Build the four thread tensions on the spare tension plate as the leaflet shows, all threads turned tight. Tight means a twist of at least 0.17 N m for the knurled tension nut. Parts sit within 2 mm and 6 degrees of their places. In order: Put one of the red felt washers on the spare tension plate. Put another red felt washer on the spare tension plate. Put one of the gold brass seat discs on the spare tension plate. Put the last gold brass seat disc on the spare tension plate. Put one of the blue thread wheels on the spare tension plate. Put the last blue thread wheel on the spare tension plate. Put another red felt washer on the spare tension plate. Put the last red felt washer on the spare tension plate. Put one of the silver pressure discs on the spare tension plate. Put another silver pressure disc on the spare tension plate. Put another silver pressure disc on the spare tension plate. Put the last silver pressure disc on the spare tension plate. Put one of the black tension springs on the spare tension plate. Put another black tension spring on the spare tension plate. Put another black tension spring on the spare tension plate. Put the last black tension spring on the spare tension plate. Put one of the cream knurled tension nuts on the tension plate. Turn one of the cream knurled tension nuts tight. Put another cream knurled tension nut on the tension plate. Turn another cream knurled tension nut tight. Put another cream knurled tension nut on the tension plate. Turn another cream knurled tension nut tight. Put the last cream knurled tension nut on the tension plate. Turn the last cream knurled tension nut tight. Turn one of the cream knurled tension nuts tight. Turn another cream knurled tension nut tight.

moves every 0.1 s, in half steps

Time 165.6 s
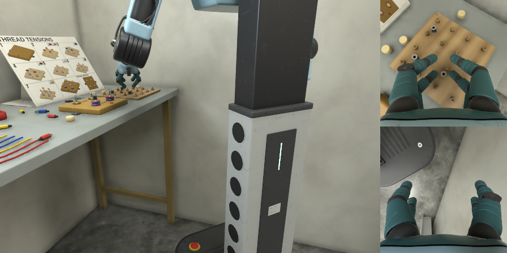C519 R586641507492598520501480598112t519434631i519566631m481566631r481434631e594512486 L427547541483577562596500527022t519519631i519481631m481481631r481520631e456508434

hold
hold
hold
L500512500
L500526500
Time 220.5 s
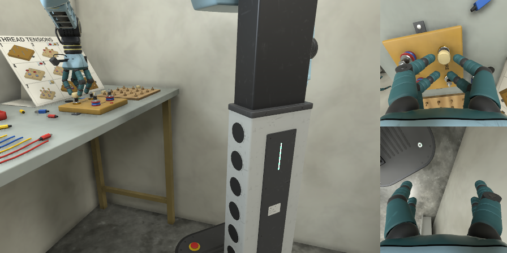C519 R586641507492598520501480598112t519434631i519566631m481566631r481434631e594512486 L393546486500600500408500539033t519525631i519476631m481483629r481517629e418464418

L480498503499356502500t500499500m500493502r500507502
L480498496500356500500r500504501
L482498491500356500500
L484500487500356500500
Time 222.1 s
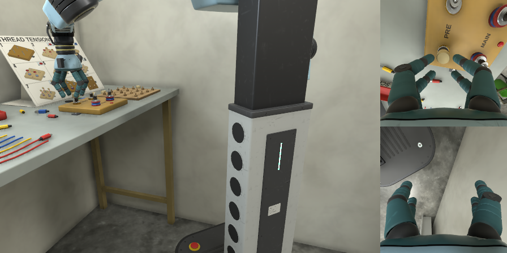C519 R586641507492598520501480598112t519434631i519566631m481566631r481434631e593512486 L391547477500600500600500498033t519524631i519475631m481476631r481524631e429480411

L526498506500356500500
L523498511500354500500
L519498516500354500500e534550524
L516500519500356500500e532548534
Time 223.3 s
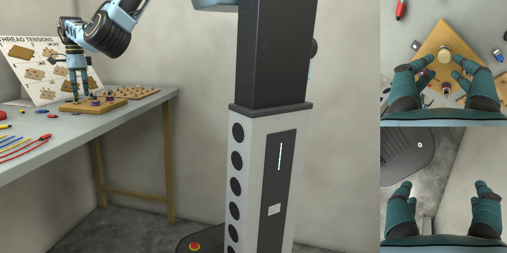C519 R586641507492598520501480598112t519434631i519566631m481566631r481434631e594512486 L396546483500600500463500593033t519524631i519475631m481476631r481524631e443500424

hold
L503500499500502500500t500495500i500506500m500505500r500495500
L503500499500504500500t500499500i500503500m500502500r500498500
L503498499500506500500t500496499i500508498m500508498r500493498
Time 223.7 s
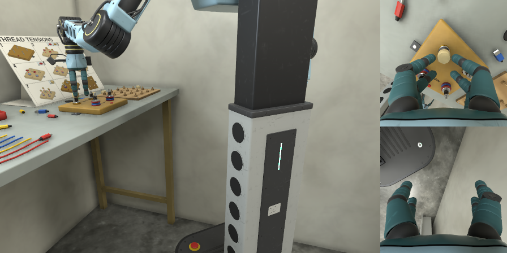C519 R586641507492598520501480598112t519434631i519566631m481566631r481434631e594512486 L396547483500600500463500593027t519522631i519478631m481478631r481521631e443500424

L503498499500506500500t500496500i500505500m500504500r500496500
L503498497499510502500
L502500494499520502500t500502501i500498501m500503501r500498501
L504500489500558500500m500503501r500497501
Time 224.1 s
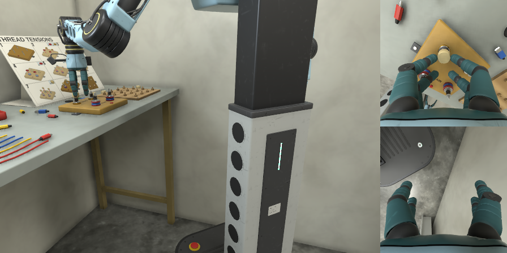C519 R586641507492598520501480598112t519434631i519566631m481566631r481434631e594512486 L396546483500600500470500595023t519520631i519481631m481483631r481517631e443499423

L502500484500600500500t500497499i500505498m500503499r500498499
L500498478500630500500t500491498i500513496m500508497r500492497
L496498477500642500500t500488496i500518493m500513494r500487494e461446452
L492498477501644498500t500489496i500517494m500512495r500488495
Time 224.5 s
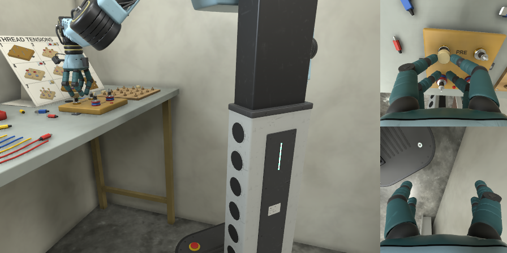C519 R586641507492598520501480598112t519434631i519566631m481566631r481434631e594512486 L396547479499600500537501593019t519518631i519483631m481490628r481510628e438493416

L488498482501644498500i500517494
L484498485501642498500
L483496489500642500500i500518493
L481498495500642500500
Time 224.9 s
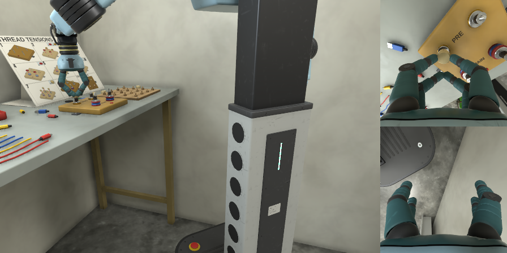C519 R586641507492598520501480598112t519434631i519566631m481566631r481434631e594512486 L393547477500600500595500531019t519518630i519483631m481494627r481507627e432483411

L479498498500644500500
L481498505500644500500
L482496508500644500500
L486496514500644500500
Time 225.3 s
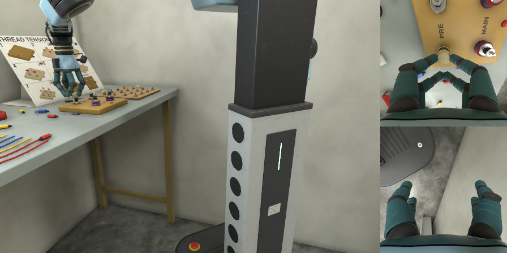C519 R586641507492598520501480598112t519434631i519566631m481566631r481434631e594512486 L389547477500600500585500447019t519518630i519483631m481494627r481507627e426476412

L489498517500644500500
L493498519500644500500
L498498521500644500500
L502498522500644500500
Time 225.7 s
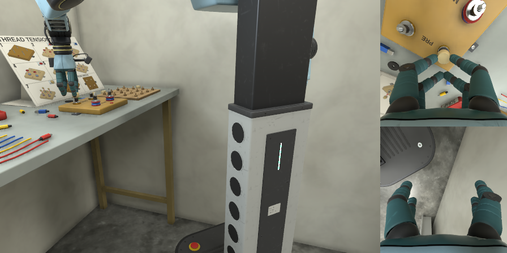C519 R586641507492598520501480598112t519434631i519566631m481566631r481434631e594512486 L386547481500600500514500401019t519518630i519483631m481494627r481507627e422471416

L506498522500644500500
L512498520500644500500
L517498517500644500500
L520498514500644500500
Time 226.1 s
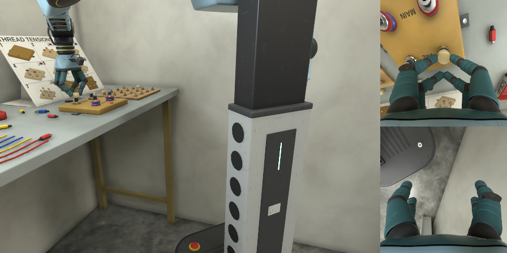C519 R586641507492598520501480598112t519434631i519566631m481566631r481434631e594512486 L388547485500600500433500426019t519518630i519483631m481494627r481507627e420469419

L524498510500644500500
L526496506500644500500
L526498500500644500500
L526498495500644500500
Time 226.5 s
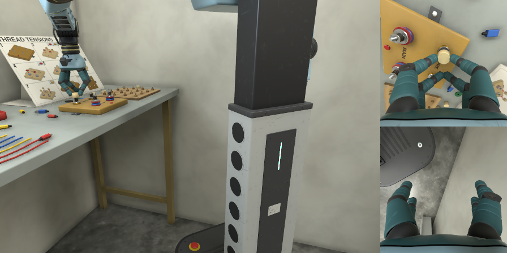C519 R586641507492598520501480598112t519434631i519566631m481566631r481434631e594512486 L391547486500600500400500504019t519518630i519483631m481494627r481507627e419467419

L525498491500644500500
L523498485500644500500
L518498481500636500500
L511498487500594500500
